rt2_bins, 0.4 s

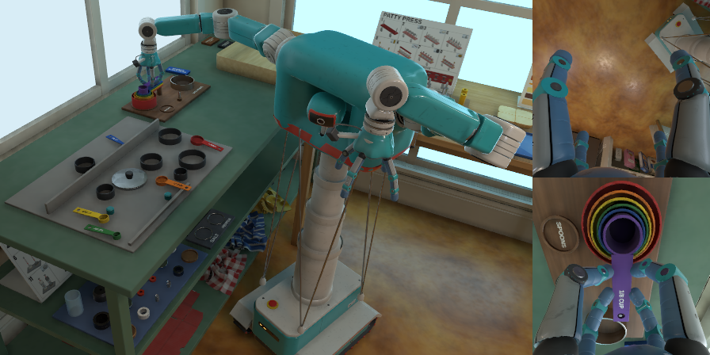R 209 -778 93, 1 1 -100, -38 -92 -1, 28, tips 0 -20 123, 22 0 122, 0 22 122, -21 0 122. L 422 370 366, 1 0 -100, 1 -100 0, 126, tips 0 73 123, 73 0 123, 0 -73 123, -73 0 123. Base. Camera 1219 820 987, -60 -55 -58, -71 70 7

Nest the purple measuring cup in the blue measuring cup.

0 127 128 127 128 128 128 228 128 128 128 128 128 128 128 128 128 127 128 128 128 128 128 128 128 128 0 128 128 128 128 128 128 128 128 128 128 128 128 128 128 128
